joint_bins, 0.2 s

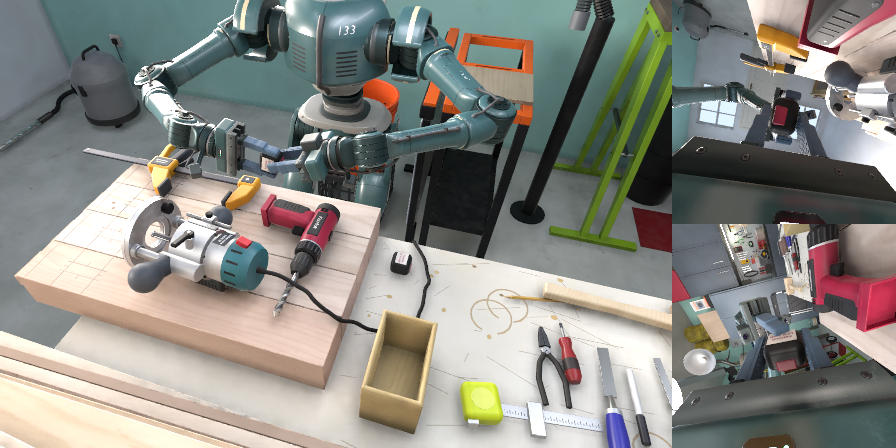R joints 69 38 -70 92 -39 44 22, 500 13 239, 0 98 -18, 0 -18 -98, 48. L joints 79 45 -79 95 141 -46 -63, 494 24 240, 1 -94 -33, 100 1 -1, 36. Torso joints 395. Camera 1179 374 803, -68 -22 -70, -30 95 -1

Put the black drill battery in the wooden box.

128 128 128 128 128 128 128 147 128 128 128 128 128 128 128 0 128
